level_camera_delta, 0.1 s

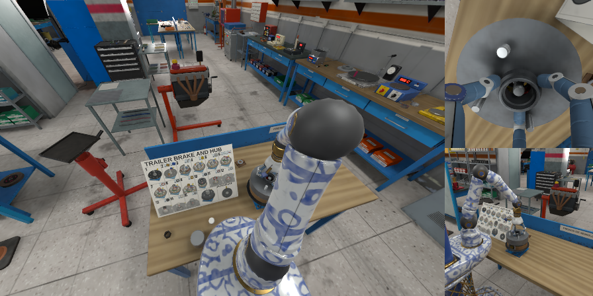R 235 623 405, 0 100 0, -26 0 97, 56, tips 0 -36 146, 32 18 146, -30 18 146. Base. Head -15 46. Camera 1616, 0 72 70, 100 0 0

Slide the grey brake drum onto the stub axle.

R500502499500501500485t500536484i459475474m538475475
